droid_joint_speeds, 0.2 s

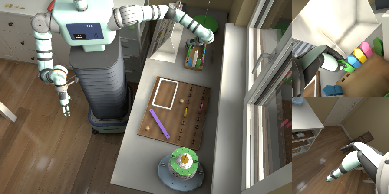R joints 33 13 -23 119 58 -139 88, 456 -100 238, 0 0 -100, 100 0 0, 81, tips 13 -10 103, 18 89 104, 3 90 105. L joints -43 58 35 66 137 -142 -110, -54 649 111, -10 3 -99, 38 93 -1, 2, tips 13 -32 104, 18 -47 105, 4 -46 105. Torso joints 313. Base. Camera 1124 334 1405, -52 -1 -85, 3 100 -3

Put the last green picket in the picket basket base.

[0.00, 0.00, 0.00, 0.00, 0.00, 0.00, 0.00, 0.00, 0.000, 0.000, 0.000, 0.000, 0.000, 0.000, 0.000, 0.000, 0.000, 0.09, -0.03, -0.04, -0.07, -0.10, 0.00, -0.05, 1.00, 0.000, 0.000, 0.000, 0.000, 0.000, 0.000, 0.000, 0.000, 0.000, 0.000, 0.000, 0.000, 0.00]
